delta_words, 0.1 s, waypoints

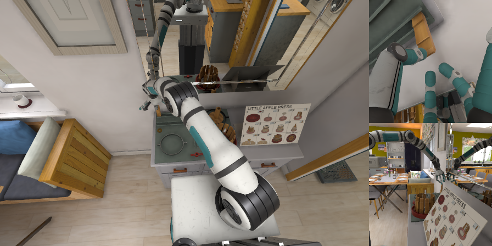R -196 851 733, -2 94 34, -8 -34 94, 28, tips 0 -22 147, 113 -36 129, 13 17 146, -13 18 146, -109 -35 132. Base. Camera 1017, 0 83 55, 100 0 0

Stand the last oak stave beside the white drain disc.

R right 1 near 1 tipaway 0 open 1t500500499i499500500m500500500r500500500l497499496 B500500500
